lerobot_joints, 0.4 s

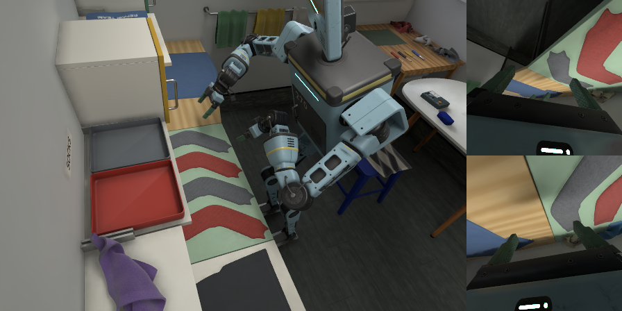R joints 43 68 -41 132 30 -72 63, 449 -332 118, 59 -5 -81, 8 100 0, 110. L joints 69 15 -79 129 32 -83 34, 308 -92 138, 25 -54 -81, 91 42 0, 110. Torso joints 442. Base. Camera 767 703 1012, -30 -59 -75, -93 35 10
{"right_j1.pos": 42.5, "right_j2.pos": 68.0, "right_j3.pos": -41.3, "right_j4.pos": 131.9, "right_j5.pos": 30.1, "right_j6.pos": -71.7, "right_j7.pos": 63.5, "right_grip.pos": 100, "left_j1.pos": 68.5, "left_j2.pos": 14.8, "left_j3.pos": -79.4, "left_j4.pos": 128.6, "left_j5.pos": 32.3, "left_j6.pos": -83.0, "left_j7.pos": 34.3, "left_grip.pos": 100, "t1.pos": 442.2, "forward.pos": 0.0, "left.pos": 0.0, "turn_left.pos": 0.0}

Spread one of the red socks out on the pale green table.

{"right_j1.pos": 42.7, "right_j2.pos": 67.8, "right_j3.pos": -41.4, "right_j4.pos": 131.3, "right_j5.pos": 30.3, "right_j6.pos": -71.4, "right_j7.pos": 63.1, "right_grip.pos": 100, "left_j1.pos": 68.6, "left_j2.pos": 14.7, "left_j3.pos": -79.3, "left_j4.pos": 128.1, "left_j5.pos": 32.6, "left_j6.pos": -82.7, "left_j7.pos": 34.0, "left_grip.pos": 100, "t1.pos": 442.2, "forward.pos": 4.9, "left.pos": -2.8, "turn_left.pos": 1.5}
